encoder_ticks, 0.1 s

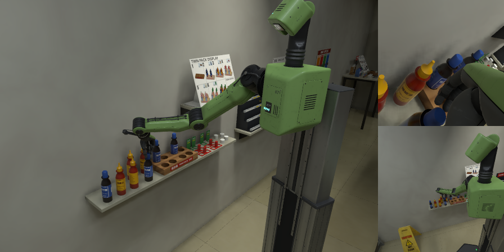R joints 28 38 53 -101 104, 417 -579 165, -3 6 -100, -64 -77 -3, 34, tips 15 22 124, 23 72 125, 6 71 125, -10 40 66. Torso joints 896. Base. Camera 845 717 844, -43 -83 -36, -89 46 2
2369,2485,2653,897,3229,34,15,22,124,23,72,125,6,71,125,-10,40,66,896,0,0,2048

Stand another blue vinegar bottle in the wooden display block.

2369,2479,2637,915,3234,27,15,26,124,23,68,125,6,66,125,-10,40,66,896,0,0,2048
